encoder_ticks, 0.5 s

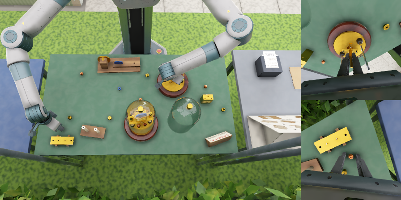R joints 70 54 -84 68 -98 76 -124, 664 -512 15, 0 0 -100, -66 -75 0, 39. L joints 94 23 -117 105 102 -86 33, 479 160 85, -30 30 -90, -71 -71 0, 11. Torso joints 737. Base. Camera 987 -85 1189, -33 8 -94, 14 99 3
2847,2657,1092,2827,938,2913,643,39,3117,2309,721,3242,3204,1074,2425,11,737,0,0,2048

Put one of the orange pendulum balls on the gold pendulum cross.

2847,2657,1092,2826,939,2914,642,0,3117,2309,721,3241,3205,1073,2425,26,737,0,0,2048
